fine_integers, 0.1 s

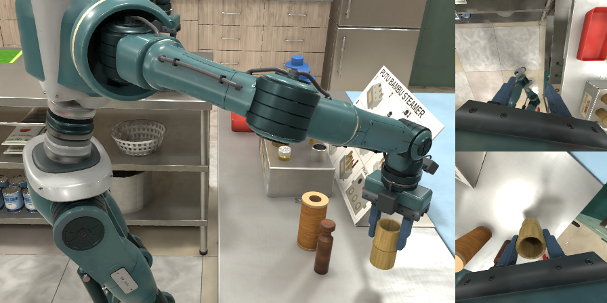R 457 -500 109, 0 -1 -100, 33 -94 1, 47. L 303 330 257, 0 0 -100, 76 -65 0, 61. Base. Camera -168 -1010 676, 41 78 -47, 89 -45 3
45675,-50008,10915,30832,5304,-19,4718,30296,33014,25652,28540,13105,59,6113,0,0,0

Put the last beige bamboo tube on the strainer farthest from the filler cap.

47237,-45153,14515,30837,5307,-65,3305,30301,33041,25621,28537,13103,53,6113,-4,-9,-3
